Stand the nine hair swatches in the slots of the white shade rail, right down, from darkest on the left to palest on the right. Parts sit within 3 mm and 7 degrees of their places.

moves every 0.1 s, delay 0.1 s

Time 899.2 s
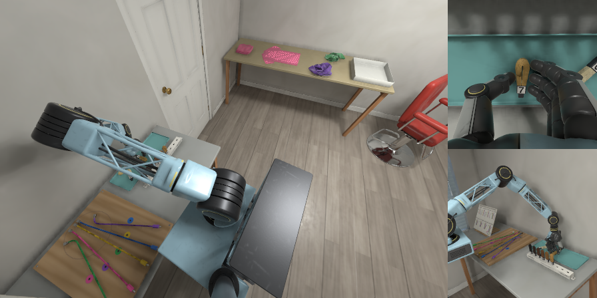C556 R351740398500600500459500409023t500475676i530522678m500522678r470522678e386586328

Rt500501500i500494500m500499500r500496500
Ri500499500r500499500
Rt500504499i500498499m500498499
Rt500507497i500497498m500496498r500499499
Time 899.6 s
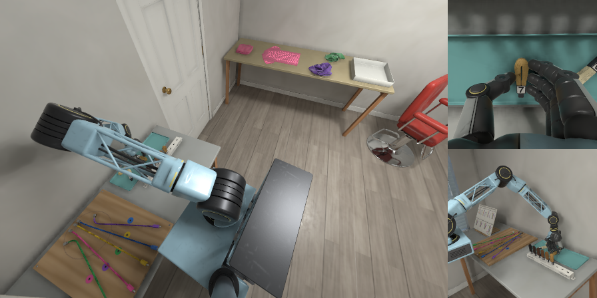C556 R351740398500600501459500409021t500476676i530519678m500520678r470520678e386586328

Rt500507498
Rt500507498m500497499r500498499
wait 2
R501497500499500500500
R502490501499501500500
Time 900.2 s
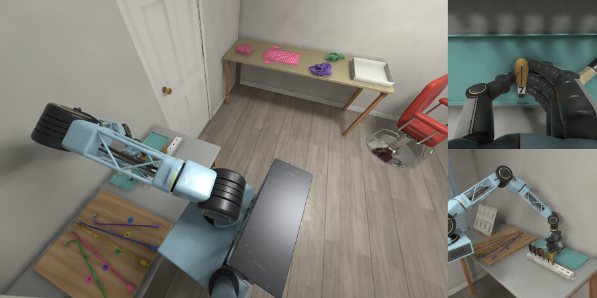C556 R351739398500600500458500409020t500476676i530519678m500520678r470520678e386586328

R505481504496505501500
R508475506491510503500
R514471510485515504500
R519469513482519505500
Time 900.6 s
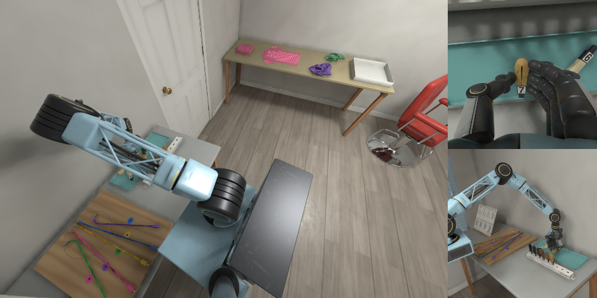C556 R356729401495599486444486418020t500476676i530519678m500520678r470520678e391579334

R521470514481521505500
R522473513480522506500e530487546
R521478512480522506500e532490547
R522480513480522506500e532494544
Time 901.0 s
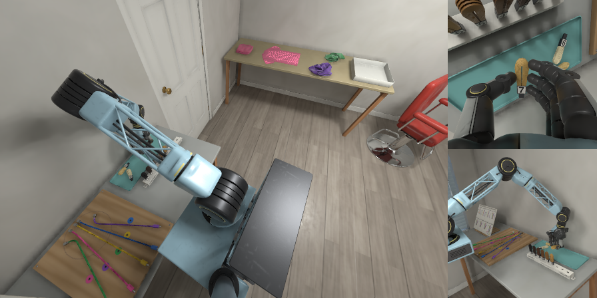C556 R364718406479591464424462447020t500476676i530519678m500520678r470520678e403573352

R522483512480522507500
R522485510481522507500
R522488510481522507500
R522489509481522508500
